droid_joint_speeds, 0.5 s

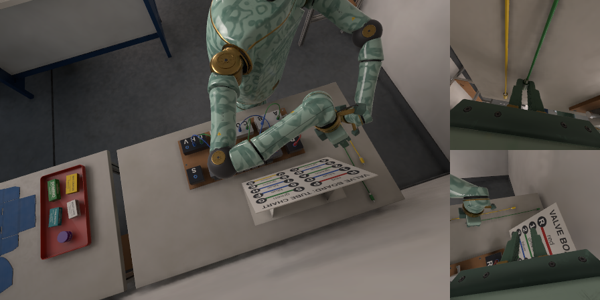R joints 95 60 -74 128 -136 89 -10, 492 -198 1130, 59 24 -77, 69 -65 32, 24. L joints 92 -5 -128 58 -92 100 -12, 438 60 846, -39 29 -87, -59 -81 0, 12. Torso joints 344. Base. Camera 373 -605 1801, -25 22 -94, 80 59 -7

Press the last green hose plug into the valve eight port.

[0.01, -0.31, -0.25, -0.25, -0.01, 0.03, -0.50, 0.78, 0.20, 0.30, 0.07, 0.69, -0.03, -0.14, 0.38, 1.00, 0.000, 0.000, 0.000, 0.000]
